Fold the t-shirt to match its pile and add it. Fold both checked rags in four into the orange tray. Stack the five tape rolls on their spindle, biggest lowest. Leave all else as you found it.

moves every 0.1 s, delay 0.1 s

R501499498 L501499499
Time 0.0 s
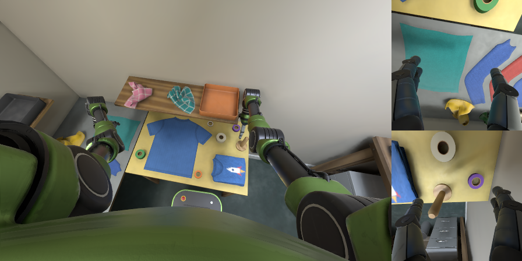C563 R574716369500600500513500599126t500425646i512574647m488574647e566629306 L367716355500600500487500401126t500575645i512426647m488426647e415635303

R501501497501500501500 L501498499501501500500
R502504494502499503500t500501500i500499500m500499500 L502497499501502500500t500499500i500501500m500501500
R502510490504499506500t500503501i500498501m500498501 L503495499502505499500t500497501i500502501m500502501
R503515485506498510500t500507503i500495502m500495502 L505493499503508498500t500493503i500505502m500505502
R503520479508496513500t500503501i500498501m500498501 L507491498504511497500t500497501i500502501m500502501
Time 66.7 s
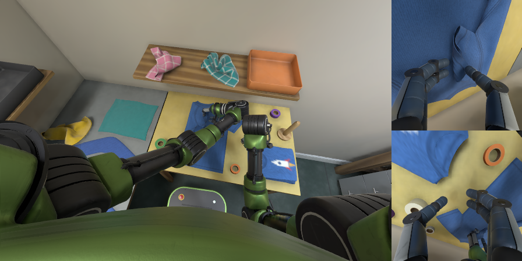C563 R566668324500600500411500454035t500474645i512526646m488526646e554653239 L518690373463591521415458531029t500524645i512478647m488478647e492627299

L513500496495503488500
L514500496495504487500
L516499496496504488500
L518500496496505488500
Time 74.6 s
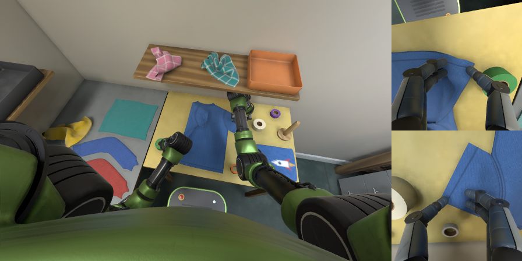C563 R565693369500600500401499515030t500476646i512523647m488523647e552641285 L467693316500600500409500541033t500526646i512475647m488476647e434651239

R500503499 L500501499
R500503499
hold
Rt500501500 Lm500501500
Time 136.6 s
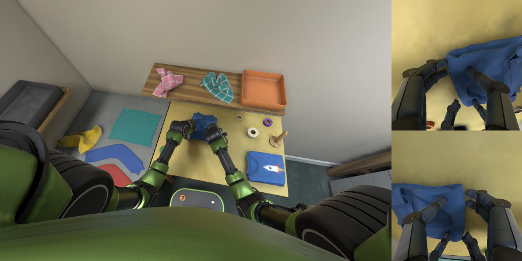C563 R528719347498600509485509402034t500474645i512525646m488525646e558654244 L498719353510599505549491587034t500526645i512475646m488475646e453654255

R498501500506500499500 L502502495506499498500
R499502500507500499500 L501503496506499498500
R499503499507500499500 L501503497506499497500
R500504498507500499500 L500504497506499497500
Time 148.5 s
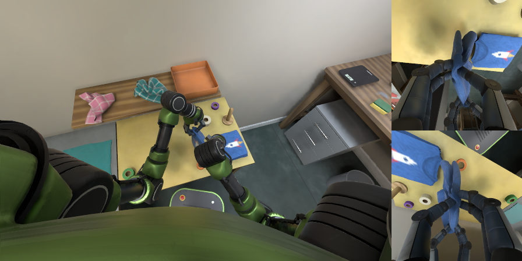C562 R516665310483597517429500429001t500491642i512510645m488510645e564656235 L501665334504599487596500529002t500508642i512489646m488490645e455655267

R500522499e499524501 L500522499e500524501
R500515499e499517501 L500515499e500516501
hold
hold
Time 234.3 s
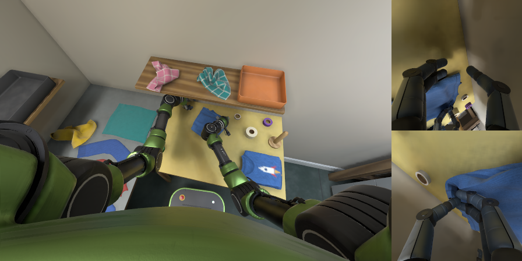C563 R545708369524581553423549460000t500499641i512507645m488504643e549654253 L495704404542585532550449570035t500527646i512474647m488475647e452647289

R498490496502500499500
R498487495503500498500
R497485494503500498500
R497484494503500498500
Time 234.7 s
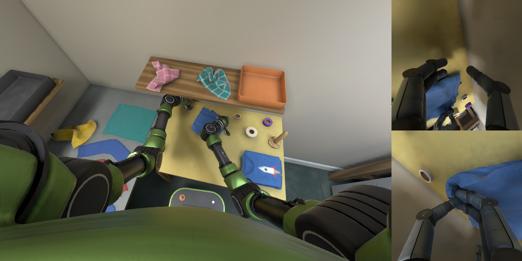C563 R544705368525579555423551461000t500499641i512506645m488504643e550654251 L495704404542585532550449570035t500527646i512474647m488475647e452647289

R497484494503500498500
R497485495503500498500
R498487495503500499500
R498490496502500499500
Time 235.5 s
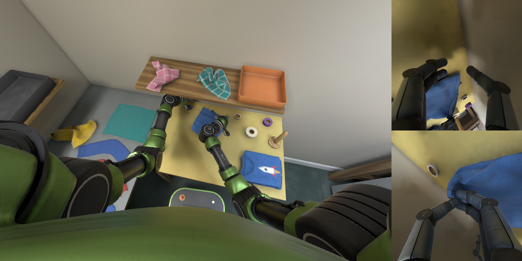C563 R540694368527576559425555463000t500499641i512506645m488504643e548651251 L492699406542585532549449571035t500527646i512474647m488475647e450643291

hold
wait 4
R500497498
R498495497500499500500
R496491495
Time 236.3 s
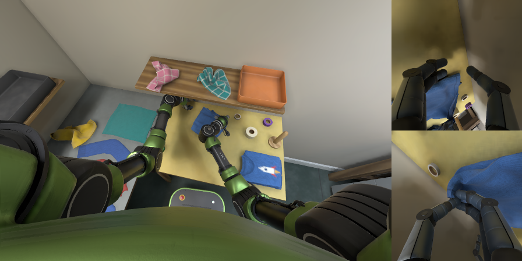C563 R540694368527576559425555463000t500499641i512506645m488504643e548651250 L492699406542585532549449571035t500527646i512474647m488475647e450643291

R494487494500498500500
R492484492500497500500
R490482490500497500500
R489481487500497500500
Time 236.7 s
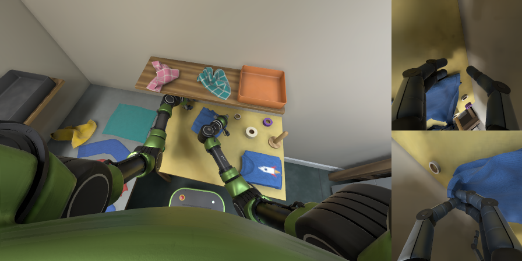C563 R540693363526576560426555461000t500499641i512506645m488504643e551655246 L495704404542585532550449570035t500527646i512474647m488475647e452647289

R488481486500496500500
R488482485500496500500
R487483485500495500500
R487484484500495500500
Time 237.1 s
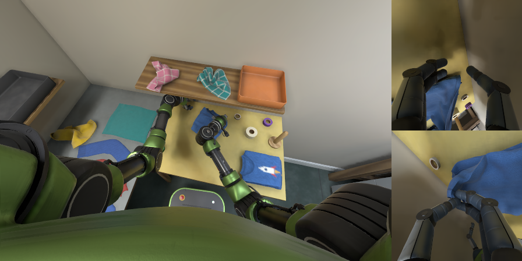C563 R536688359523576561428555458000t500499641i512506645m488504643e552656242 L495704404542585532550449570035t500527646i512474647m488475647e452647289

R487485483500495501500
R488487484500496501500
R489489485500497500500
R492492488501497500500
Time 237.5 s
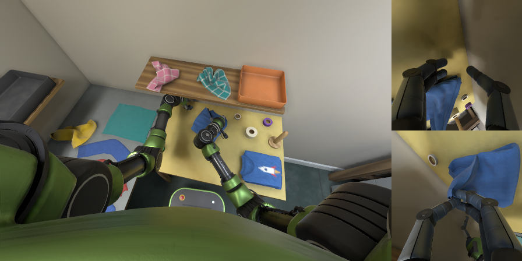C563 R530679357520576562430555454000t500499641i512506645m488504643e552652241 L492699406542585532549449571035t500527646i512474647m488475647e450643291

R494494491
R497497494
hold
hold
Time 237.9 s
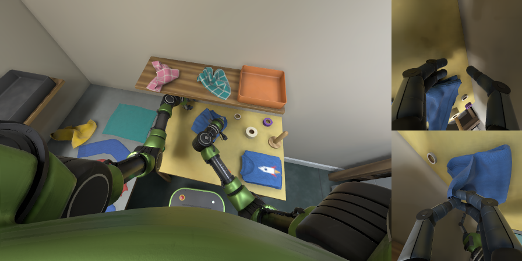C563 R528678355518576563431555453000t500499641i512506645m488504643e553652240 L492699406542585532549449571035t500527646i512474647m488475647e450643291

hold
hold
R500499499
R500498499
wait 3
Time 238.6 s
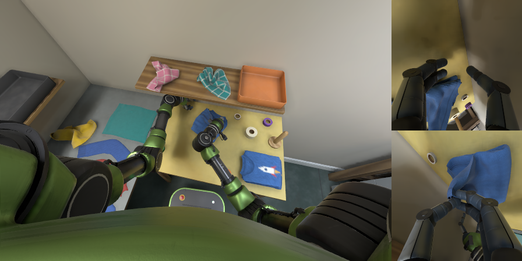C563 R528678355518576563431555453000t500499641i512506645m488504643e553652240 L492699406542585532549449571035t500527646i512474647m488475647e450643291

R499499499
R498498498499499500500 L500498497502501500500
R496497497 L500497495504502501500
R492494494499498501500 L499496490507504503500
R488493492498497501500 L499494486510506505500
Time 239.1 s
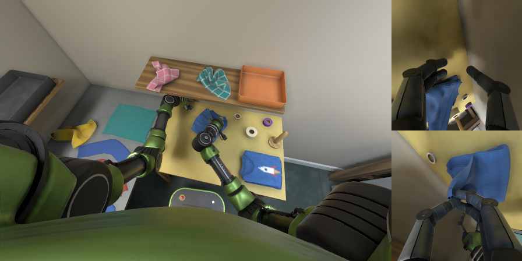C563 R527677354518576562431555452000t500499641i512506645m488504643e553652240 L492699405542584534551448569035t500527646i512474647m488475647e450644289

R484491489497496501500 L498492482513508506500
R481490487497495501500 L497490480515510507500
R479491486497495501500 L497490478516510508500
R478492486497494502500 L497489477517511508500
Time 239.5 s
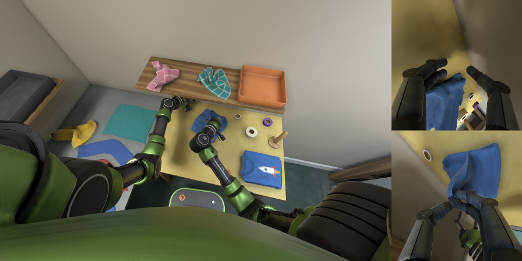C563 R522675351514578561433553448000t500499641i512506645m488504643e553652239 L492697400539582541560443556035t500527646i512474647m488475647e449647281

R476494485497494502500 L497489477517511508500
R476495485496494502500 L497488477516512508500t500501500i500498500m500498500
R475497484496494502500 L499488478513513508500
R474498484496493502500 L502487478509515507500t500502500i500497500m500497500
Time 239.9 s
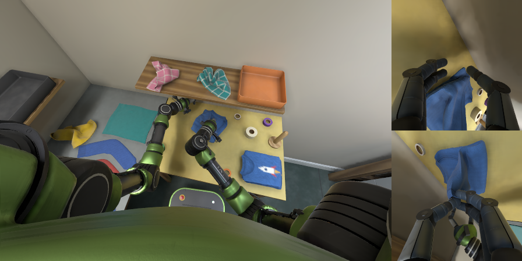C563 R514673347509581559436550442000t500499641i512506645m488504643e553652239 L491693393538577551571440537036t500527646i512474647m488474647e447650272

R473500483496493502500 L506487478506515507500
R473500483496493502500 L510487478504516506500t500503500i500498500m500498500
R473501483496493502500 L513486477504515506500t500502500
R474502483496494502500 L516486478504515506500t500502500i500498500m500498500
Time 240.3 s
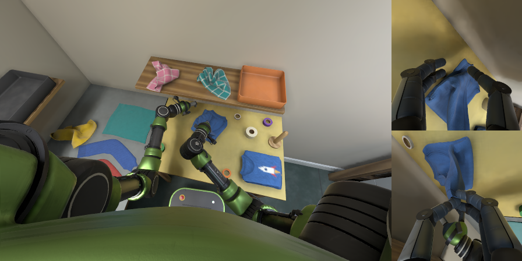C563 R508677339504583555439546435000t500499641i512506645m488504643e555656237 L495693384541576550581444519041t500530646i512471647m488471647e449655267

R476503484496494502500 L516487480503513505500
R479503486497495501500 L515489482502512505500
R483502489498496501500 L512491486502509504500
R488502492498497501500 L509493490501507503500
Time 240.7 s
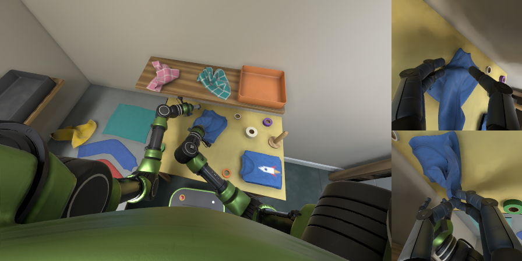C563 R500678335499585552442542430000t500499641i512506645m488504643e554656238 L500689378543577547586449505044t500531646i512470647m488470647e449655265

hold
R497500497
L501499498
hold
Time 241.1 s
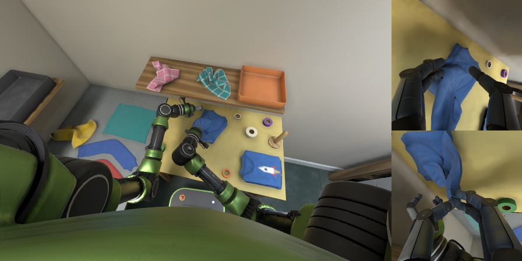C563 R497679333497586551444541428000t500499641i512506645m488504643e553656238 L502688376544577546587450501044t500531646i512470647m488470647e449655265

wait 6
R501500497 L500499499500499500500
R501502493499500499500 L499499499499498500500
R502504488498500499500 L497499498498496500500
R502506483497500499500 L495499497497495500500i500501500m500501500
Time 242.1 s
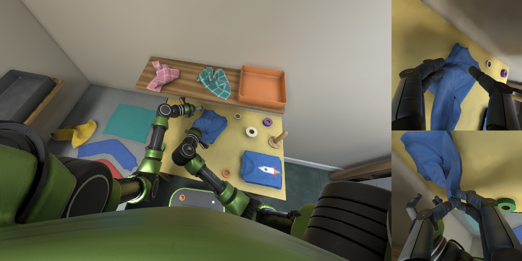C563 R498679332498586550444540428000t500499641i512506645m488504643e554656237 L502688376543578546587450503044t500531646i512470647m488470647e449655265

R503508478497501499500 L494499495495493501500
R503510474496501499500 L493499494494492501500t500498500
R503512472495501498500 L493499492493491501500t500499500i500501500m500501500
R504514472495500498500 L494499491493490501500
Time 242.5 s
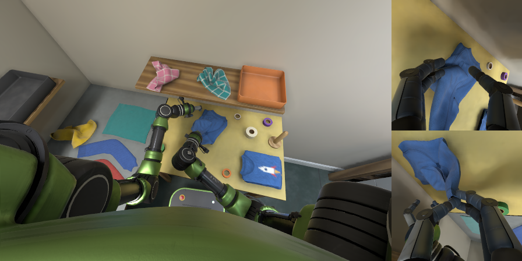C563 R498682326499588547444539427000t500499641i512506645m488504643e557656235 L500688375539580544586451512043t500530646i512470647m488470647e449655262

R503515472495500498500 L495500490493490501500t500499500i500501500m500501500
R503516473495500498500 L496500490493489501500t500498500i500501500
R503517473494501498500 L497500489492489500500t500499500m500501500
R503518474494501499500 L497500489490489498500
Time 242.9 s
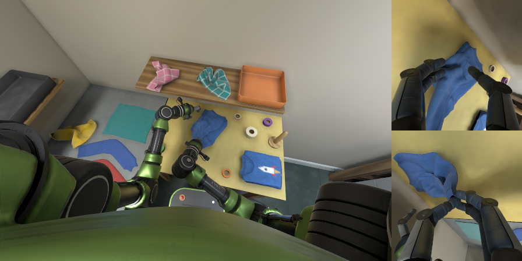C563 R497683319501591542445536425000t500499641i512506645m488504643e558652235 L495684374533584542585454526041t500529646i512471647m488471647e447651261

R502519475494501499500 L497501488488489496500
R502520475495501499500 L498501487487488494500
R502521476495500499500 L499503485486488493500
R502522477495501500500 L500503484486488492500
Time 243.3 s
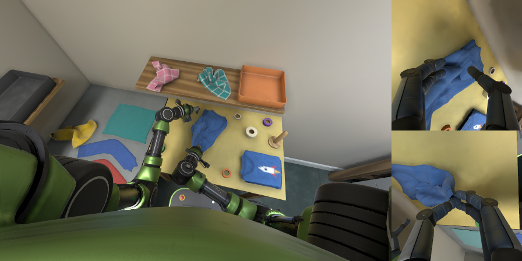C563 R498690310502593536444532423000t500499641i512506645m488504643e561651234 L494685370533588534577454545040t500529646i512471647m488472647e446652259

R502523478495501500500 L500504484486488492500
R502524480495501500500 L500504483486489492500
R501523482 L500504484487490493500
R500520484496500500500 L501504485489491493500
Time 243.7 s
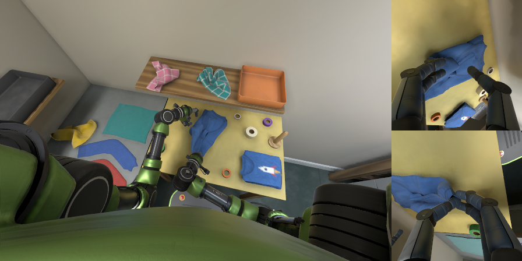C563 R498697304503595532444528422000t500499641i512506645m488504643e563651233 L494686365536590525567456559040t500529646i512471647m488472647e446652256

R500515488 L501503488491493495500
R500511491497500500500 L501502491494495496500
hold
hold
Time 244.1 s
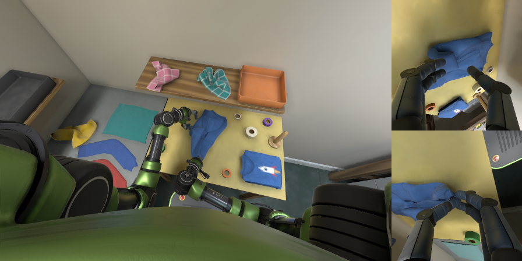C563 R498702301503596529444526421000t500499641i512506645m488504643e564651233 L494688362540590519560458568040t500529646i512471647m488472647e446652254

L500500498499499500500
hold
hold
hold
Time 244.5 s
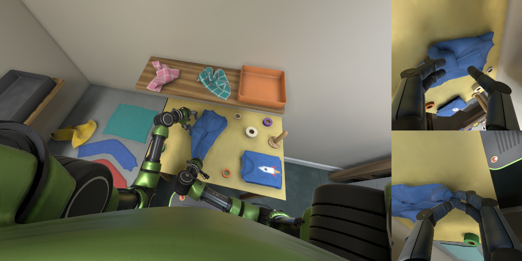C563 R498702300503596528444525421000t500499641i512506645m488504643e564651233 L494688361540590519559459570040t500529646i512471647m488472647e446652254

hold
R501500499501500500500 L503500499501501501500
R501500499501500501500 L506501499501502502500
R501500498501500502500 L511502498501504503500
R501500498501500503500 L515503497501506505500t500501500
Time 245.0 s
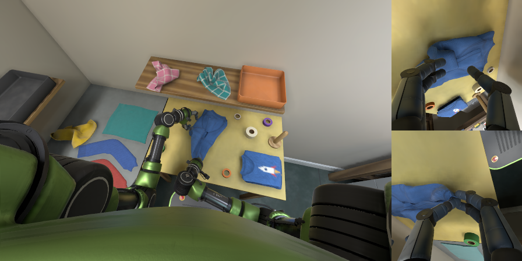C563 R498702300502596529444525421000t500499641i512506645m488504643e565651233 L496688361539590518561460568040t500529646i512471647m488472647e446652254

R502501498502500504500 L520505497502509507500
R502501498503500505500 L523507496503511509500m500499500
R503500497503500506500 L525510496503513510500
R503500497503500506500 L524513495502513511500
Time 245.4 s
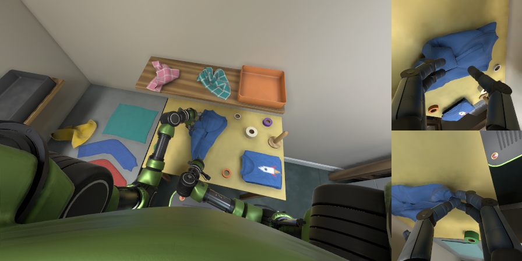C563 R499703300497595531442524422000t500499641i512506645m488504643e568651232 L502691360533593517572464560041t500530646i512471647m488471647e447652258

R503501497503500507500 L521516496501513513500
R503501497503500508500 L517519496499512515500
R503501497503500509500 L514522498498511517500
R504501497503499509500 L511524498496509517500
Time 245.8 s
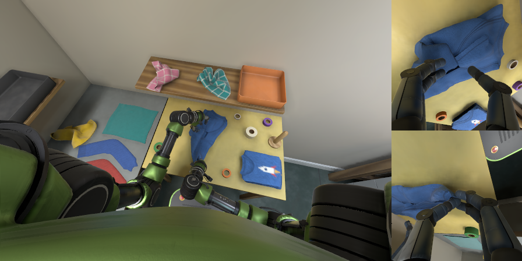C563 R499703299490593534440522423000t500499641i512506645m488504643e572650229 L508697359520597513584477549041t500530646i512471647m488471647e450651263

R503501498503499508500 L508523498496507516500
R503501498502499506500 L505520498496505513500
R502500498502500505500 L502515498497504510500
R501500498 L501511498498503507500
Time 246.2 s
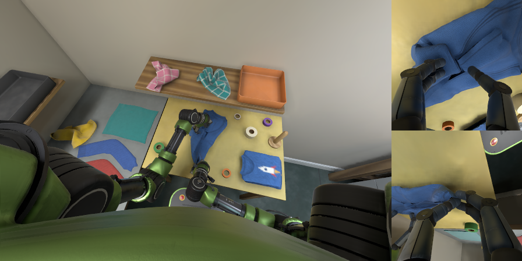C563 R500703299482591537439519423000t500499641i512506645m488504643e576649227 L510704359505600508590492544041t500530646i512471647m488471647e453650269

R500500498501500502500
L500503499
R500500499
hold
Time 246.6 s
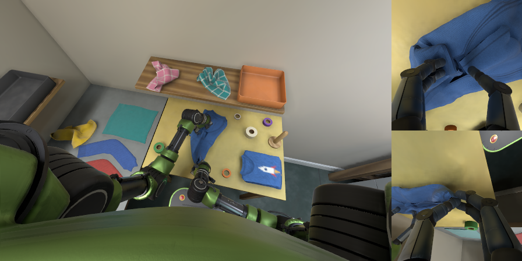C563 R500703299480591537439519423000t500499641i512506645m488504643e577648227 L510706359501600507590496543041t500530646i512471647m488471647e454650270

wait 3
L500500499499500503500t500499500i500501500m500501500
L500501499497499505500
L500502500496499507500t500496499i500504499m500503499
L499502499496499507500t500496500i500504500m500504500
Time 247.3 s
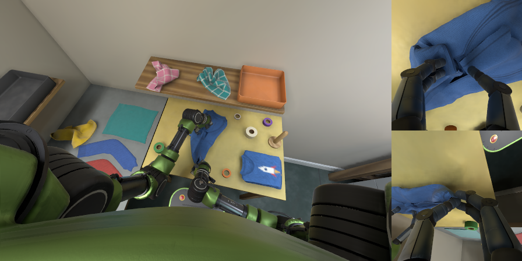C563 R500703299480591537439519423000t500499641i512506645m488504643e578648227 L510706359498600505590500543040t500529646i512472647m488471647e455649272

L498502499t500495499i500504499m500504499
L498500498499500503500t500489497i500508498m500508498
L497500498t500499500i500501500m500501500
L497499498t500495499i500505500m500504500
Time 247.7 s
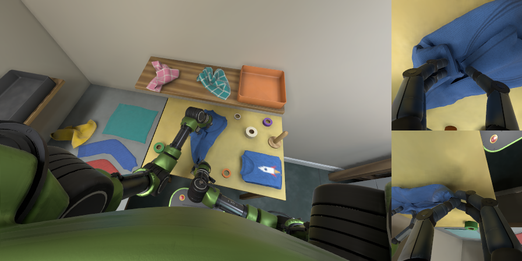C563 R500703299480591537439519423000t500499641i512506645m488504643e577648227 L509707358493600502590506543026t500521644i512478646m488477645e456649273

L497499498t500501502i500501501m500500501
L497499498t500498501i500504501m500503501
L497499498t500498501i500503500m500503500
L497499498t500496500i500505500m500504500
